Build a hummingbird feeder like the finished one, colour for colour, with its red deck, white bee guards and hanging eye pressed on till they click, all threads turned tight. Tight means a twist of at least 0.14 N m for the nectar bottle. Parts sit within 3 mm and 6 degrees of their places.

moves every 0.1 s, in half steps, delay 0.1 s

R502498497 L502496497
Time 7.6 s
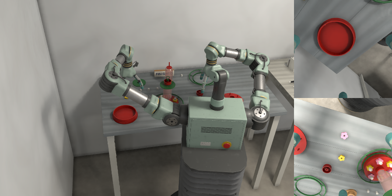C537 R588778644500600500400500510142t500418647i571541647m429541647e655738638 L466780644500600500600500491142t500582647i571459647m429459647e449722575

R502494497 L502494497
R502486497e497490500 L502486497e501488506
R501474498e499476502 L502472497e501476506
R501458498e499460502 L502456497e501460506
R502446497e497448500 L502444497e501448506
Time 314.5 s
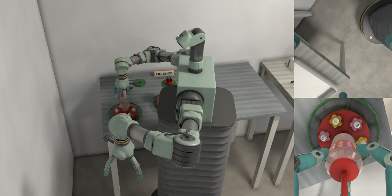C537 R457800644499600500426500433049t500468645i533512645m477519644e506753694 L471758470500600500511500599142t500582647i571459647m429459647e528691429

R506506499t500515495i477491493m515487493
R506494499t500505499i492497499m505495499
R506482499t500499500i501500500m499500500
R506468499t500498500i501501500m499501500
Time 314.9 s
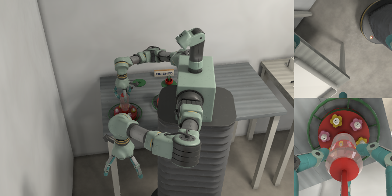C537 R458799644500600500425500433051t500467646i534512646m477520645e506753694 L471758470500600500511500599142t500582647i571459647m429459647e528691429

R504440501t500497500i502501500m498502500
R506414502t500497500i503501500m497502500
R507400511t500493500i504506500m490503500e485428513
R510402526500498500500t500494501i501506501m490501501e498422522
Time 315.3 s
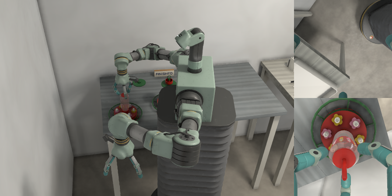C537 R458790644499600500425500434057t500463646i537514646m474522645e505749694 L471758470500600500511500599142t500582647i571459647m429459647e528691429

R514426554500494500500t500495501i500506501m491500501
R519458580500492500500
R525500605500490500500i499502500
R529528619500488500500
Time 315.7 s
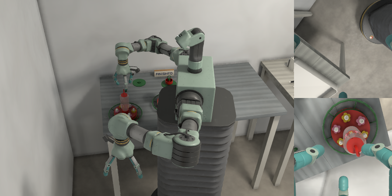C537 R460779653499600500427500432069t500458647i538520647m464522646e508738699 L471758470500600500511500599142t500582647i571459647m429459647e528691429

R532548626500488500500
R532558626500488500500
R532562626500488500500
R531564623500488500500
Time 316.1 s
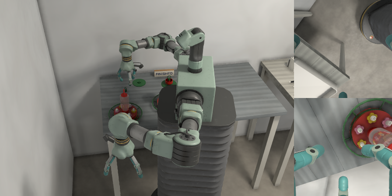C537 R464787673500600500432500427069t500458647i537521646m464522646e523737707 L471758470500600500511500599142t500582647i571459647m429459647e528691429

R531564623500488500500
R530564625502488501500
R530564625502488501500
R530562625502488501500
